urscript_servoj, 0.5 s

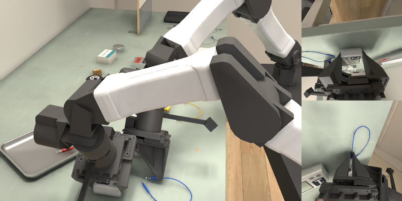R joints 38 49 76 32 75 51, 422 78 20, 14 44 -89, 14 88 46, 6. L joints 14 59 54 64 56 -85, 533 118 17, -10 -56 -83, 99 -17 0, 60. Camera 430 650 542, 2 -86 -51, -100 -3 1
servoj([0.6576, 0.8522, 1.3317, 0.5541, 1.3050, 0.8874]) # right
rq_move(233) # right
servoj([0.2496, 1.0296, 0.9390, 1.1206, 0.9724, -1.4761]) # left
rq_move(52) # left

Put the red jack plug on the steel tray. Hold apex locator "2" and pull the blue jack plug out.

servoj([0.7305, 0.8329, 1.3803, 0.6159, 1.2194, 0.9083]) # right
rq_move(255) # right
servoj([0.2498, 1.0278, 0.9426, 1.1146, 0.9726, -1.4687]) # left
rq_move(86) # left
